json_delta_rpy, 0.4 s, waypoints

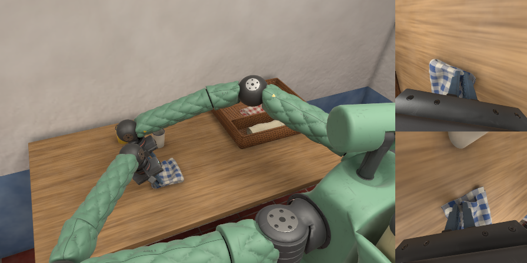R 722 332 37, -12 -44 -89, -18 -87 45, 10. L 606 364 35, -2 -45 -89, 17 88 -45, 8. Base. Camera -225 696 1019, 67 -40 -63, -49 -87 4

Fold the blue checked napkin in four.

{"right": {"position": {"x": 1.9, "y": 9.5, "z": 0.6}, "rotation": {"roll": 0.8, "pitch": -0.3, "yaw": 0.1}, "grip": 0.23}, "left": {"position": {"x": 0.3, "y": 4.9, "z": 0.5}, "grip": 0.30}, "base": {"forward": 0.0, "left": -0.5, "turn_left": 0.0}}
